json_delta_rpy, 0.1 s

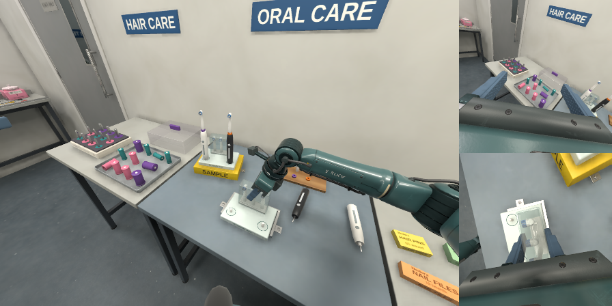R 503 -107 89, 20 34 -92, 85 -52 -1, 37. L 413 464 392, 97 11 -19, 12 -99 4, 110. Base. Head -3 34. Camera 117 -5 521, 82 -4 -57, -5 -100 0

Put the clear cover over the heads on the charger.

{"right": {"position": {"x": -0.5, "y": -0.4, "z": -0.3}, "rotation": {"roll": 0.0, "pitch": 0.2, "yaw": 0.0}, "grip": 0.48}}
